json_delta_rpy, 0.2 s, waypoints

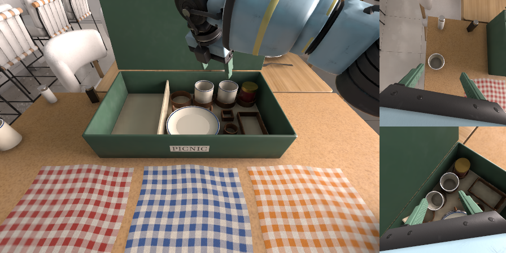R 685 -79 153, 36 -29 -88, -64 -77 -1, 75. L 486 533 183, 46 -10 -88, -18 -98 2, 88. Base. Head 0 48. Camera 241 0 391, 67 0 -74, 0 -100 0

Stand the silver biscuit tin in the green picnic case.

{"right": {"position": {"x": -26.7, "y": -40.3, "z": 1.2}, "rotation": {"roll": 1.5, "pitch": 2.0, "yaw": 0.5}}, "left": {"position": {"x": 0.2, "y": -0.2, "z": -0.1}, "rotation": {"roll": 0.0, "pitch": 0.0, "yaw": 0.1}}, "base": {"forward": 0.0, "left": -0.2, "turn_left": 0.0}}
